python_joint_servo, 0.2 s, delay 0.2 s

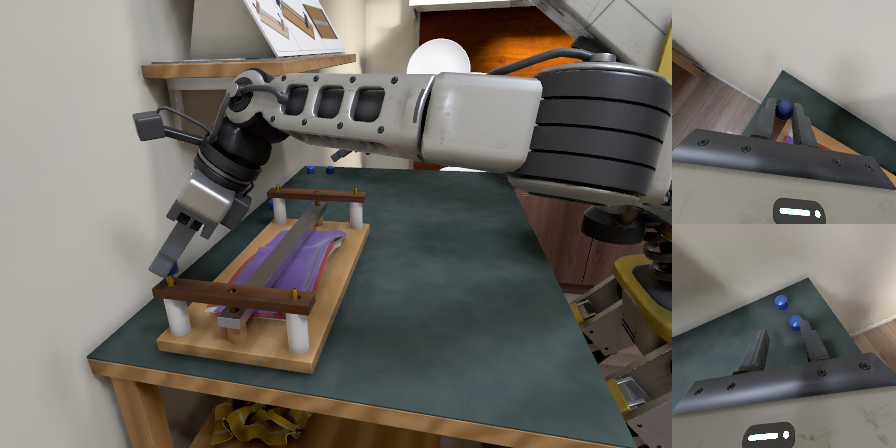R joints 98 66 -101 101 44 -54 -114, 601 -379 64, 79 -19 -58, -23 -97 0, 44. L joints 118 48 -116 77 81 -64 -129, 632 373 124, 58 21 -79, 34 -94 0, 23. Torso joints 256. Base. Camera 335 738 342, 23 -89 -39, -97 -23 -3
right.servo_j([1.709, 1.152, -1.760, 1.764, 0.766, -0.948, -1.987])
right.gripper.move(0.044)
left.servo_j([2.065, 0.837, -2.033, 1.337, 1.409, -1.110, -2.251])
left.gripper.move(0.023)
torso.move(0.256)
base.move(0.000, 0.000, 0.000)

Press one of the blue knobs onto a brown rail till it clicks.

right.servo_j([1.675, 1.143, -1.763, 1.674, 0.754, -0.882, -1.999])
left.gripper.move(0.000)
